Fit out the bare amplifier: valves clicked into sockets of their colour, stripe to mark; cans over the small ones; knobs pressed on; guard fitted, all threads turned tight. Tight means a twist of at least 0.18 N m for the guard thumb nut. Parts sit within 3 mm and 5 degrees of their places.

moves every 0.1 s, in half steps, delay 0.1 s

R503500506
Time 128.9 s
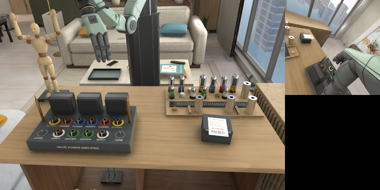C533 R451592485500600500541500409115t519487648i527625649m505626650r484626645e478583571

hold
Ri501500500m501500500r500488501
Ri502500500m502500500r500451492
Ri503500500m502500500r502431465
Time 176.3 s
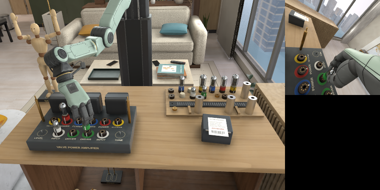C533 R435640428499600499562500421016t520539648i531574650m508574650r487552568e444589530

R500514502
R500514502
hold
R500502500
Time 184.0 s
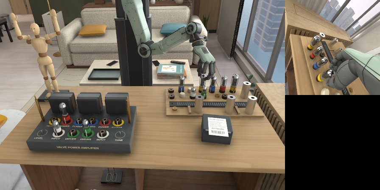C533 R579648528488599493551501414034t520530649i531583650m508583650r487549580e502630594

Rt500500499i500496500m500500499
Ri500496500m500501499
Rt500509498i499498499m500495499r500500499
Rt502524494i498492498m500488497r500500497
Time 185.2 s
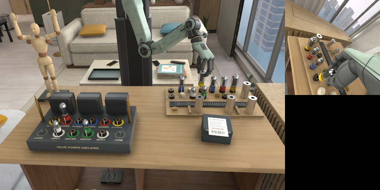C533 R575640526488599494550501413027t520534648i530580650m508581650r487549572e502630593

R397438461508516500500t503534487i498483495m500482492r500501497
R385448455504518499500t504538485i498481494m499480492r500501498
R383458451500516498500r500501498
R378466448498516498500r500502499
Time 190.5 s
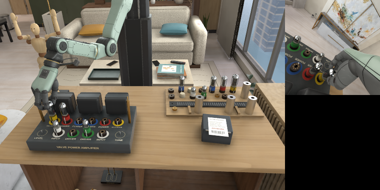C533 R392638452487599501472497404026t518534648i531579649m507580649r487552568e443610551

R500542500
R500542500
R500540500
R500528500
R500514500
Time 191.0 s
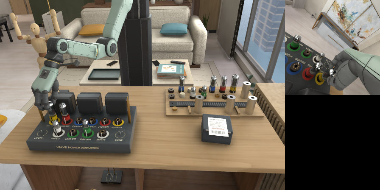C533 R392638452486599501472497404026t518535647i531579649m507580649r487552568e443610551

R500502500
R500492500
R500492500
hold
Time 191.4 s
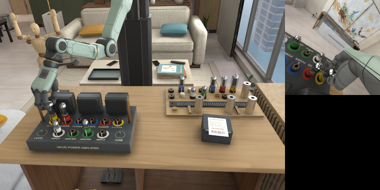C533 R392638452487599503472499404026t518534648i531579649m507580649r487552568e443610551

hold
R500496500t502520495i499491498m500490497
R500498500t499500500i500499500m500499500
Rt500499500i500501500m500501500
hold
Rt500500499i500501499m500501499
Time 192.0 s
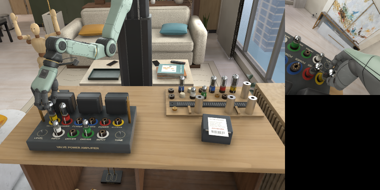C533 R392637452487599502472498404030t518532648i531580650m507581650r487552568e443610551

Ri500501500
R502496502t500499500i500503500m500503500
R502478502m500502500
R506458501t500499500i500501500
R526454507t500499500i500499500r500499502
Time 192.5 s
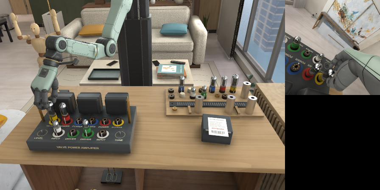C533 R392635452487599502472498404034t518530648i531583649m507584649r487552568e442610551

R554464518500500498500t501498500m501499500r500498506
R589478530499498496500t501498501i500500501r500499506
R615488539501498496500r500499507
R627496545501500496500r500499506
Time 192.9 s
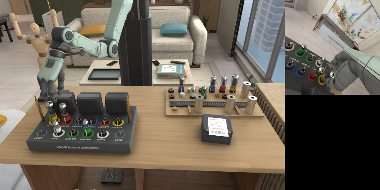C533 R403627455488599501472498404036t519529648i531583650m508584649r487550573e447612552

R627500545501500496500r500498505
R625502545501498496500
R625504545501498496500
R627504545
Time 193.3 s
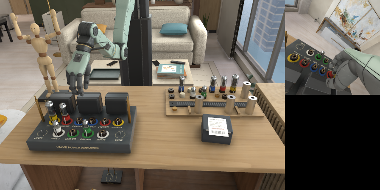C533 R431626465490600500473498404036t519528649i531583650m508584649r487548579e460621560

R627504545503500495500
R627504545503498495500
R627504545501498496500
R627502545
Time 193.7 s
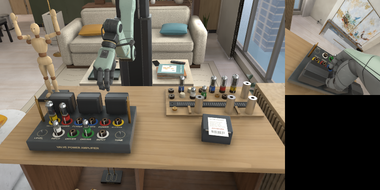C533 R458627474493600501473499404036t519528649i531583650m508584649r487548580e472626569

R627502545501498496500
R626504543
R628504542502498498500
R628504542501498496500
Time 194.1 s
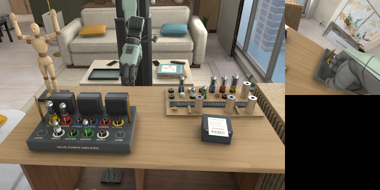C533 R486627484494600500474498403036t519528649i531583650m508584649r487548580e482629575

R626504543
R624504543499496496500
R624506543
R626506543
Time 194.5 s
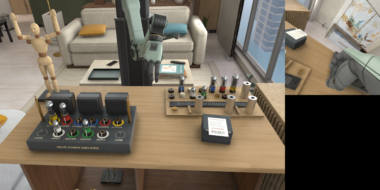C533 R514628493496600499475498403036t519528649i531583650m508584649r487548580e491629580

R626506543501498496500
R624508543499496496500
R624508543499496496500
R624508543
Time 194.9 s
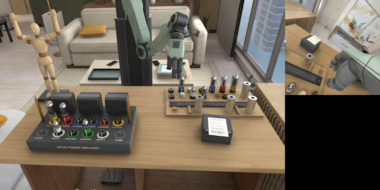C533 R542629502497600498477498403036t519528649i531583650m508584649r487548580e501628582

R623508543
R623510543
R625512545501500496500
R623514545
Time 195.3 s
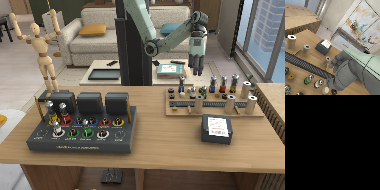C533 R569631512498600498477498403036t519528649i531583650m508584649r487548580e515623583

R621516544502500498500
R618520542504502497500
R609526538
R579532528
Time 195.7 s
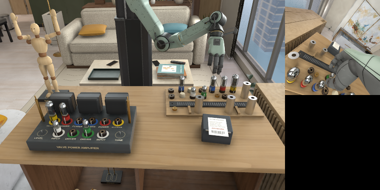C533 R596635521499600499476499403036t519528649i531583650m508584649r487548580e530616585

R546532518
R520520506
hold
hold
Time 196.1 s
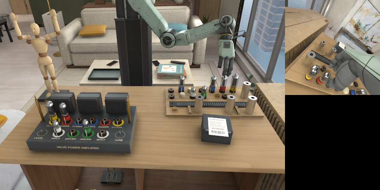C533 R609641526499600500476499403036t519528649i531583650m508584649r487548580e536612586

hold
R500518498
R500534498t500502500i500497500
R498538500t500505500i500494500m500496501
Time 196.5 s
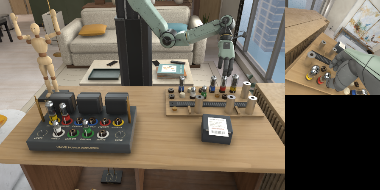C533 R609643525500600500476500403036t519528649i531583650m508584649r487548580e536612586

R500532500t500505500i500494500
R500526500t500505500i500494500m500495500
R498516500t500505500i500494500m500494500
R498508500t500499500i500499500
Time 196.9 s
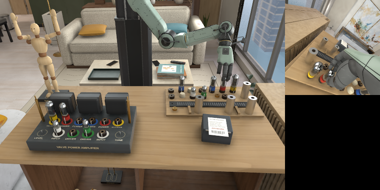C533 R609650525500600500476500403026t519533649i531577650m508579650r487548580e534613587

Rt501514496i498493497m500494497r500500499
Rt503529490i497486495m499489494r500500496
Rt504535487i497483494m499486493
Rt503527491i498486496m500489496r500500496
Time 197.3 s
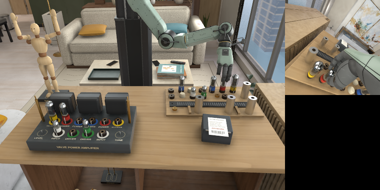C533 R608651525500600500476500403022t519535648i531575650m508577649r487548578e534614587

Ri498485495m500489495r500500497
R498498500t503528490m500488495r500500497
R500482500t503529490r500501497
R498460498t503530489i497484494m499487494r500501497
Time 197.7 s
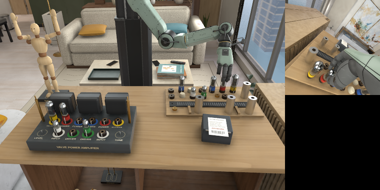C533 R608651525500600500476500403021t519535648i531575650m508577649r487548573e534614587

R487432486502496498500r500501497
R474414472502492498500t504533487i497483494m499486494r500501497
R454412462502486498500t505536485i497481493m500484493
R432422456504480499500t505537485r500501498
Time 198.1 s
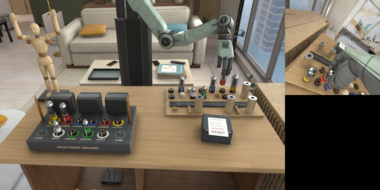C533 R606637523501600500479501402021t519536648i531575650m507577649r487550569e534613584

R410438454502476500500m500483493r500502499
R396452455502474502500
R389464454500472502500
R388470450500470502500
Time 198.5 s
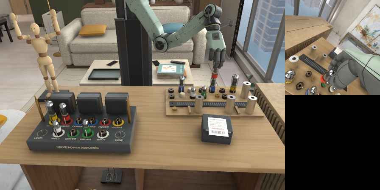C533 R587623513502600503496503400021t519536648i531574650m508577649r487552567e525617579

R388478448500470502500
R390482446500470502500
R389484444498470502500
R389484444498470502500
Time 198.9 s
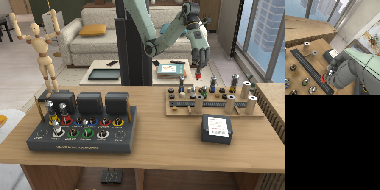C533 R562618502501600503520503402021t519536648i531574650m508577649r487552568e511621572

R392486446500472502500
R392490446500472502500
R391492444498470500500
R391492442498470500500
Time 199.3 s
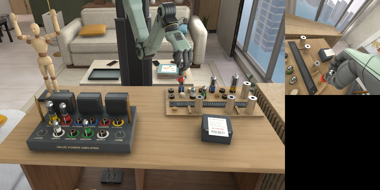C533 R538615490499600502541503409021t519536648i531574650m508577649r487552568e497622564

R389494440498470500500
R389494440498470500500t506537484
R391496440498470498500
R391498440498470498500
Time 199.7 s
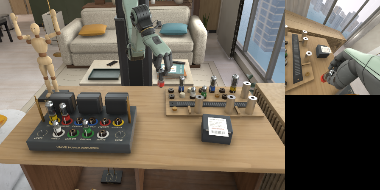C533 R514613477499600501562501421021t519536648i531575650m508577649r487552568e483619555

R391500440498470500500
R390500438498470500500
R391506440498470500500
R391516444498468500500
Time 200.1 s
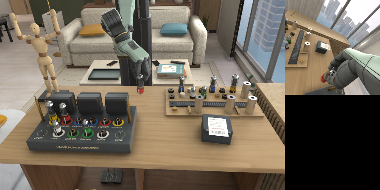C533 R489613464500600499579500438021t519536648i531575650m508577650r487552568e469611544

R399528452498470502500
R407536461498474502500
R418542467500476502500
R427544471500480502500
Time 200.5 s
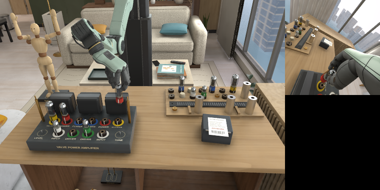C533 R467619453500600499591499458021t519536648i531575650m508577650r487552568e456601536

R436546474500482502500
R451548481500488502500
R471546489498494500500
R489532496498496500500
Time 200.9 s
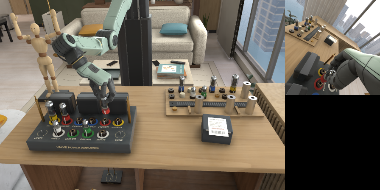C533 R452629448500600500596500470021t519536648i531575650m508577650r487552568e449592531

hold
hold
hold
R498502502500500498500
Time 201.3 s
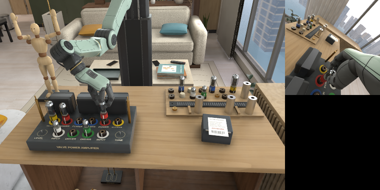C533 R451633447500600500596500472021t519536648i531575650m508577650r487552568e448592530

R496504503501500496500
R496506503
R500510500
R500514500
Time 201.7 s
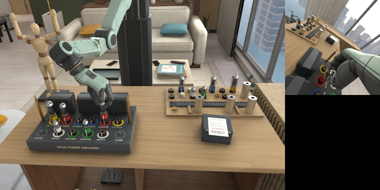C533 R450634448502600500596498472021t519536648i531575650m508577650r487552568e447592531

R500514502t507536485i496480492m499482492
hold
hold
hold
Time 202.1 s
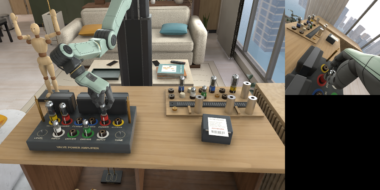C533 R451637448502600500596498472021t520536648i530575650m508577649r487552568e447592531

R502504500
R502510498
R500516498
R500518500
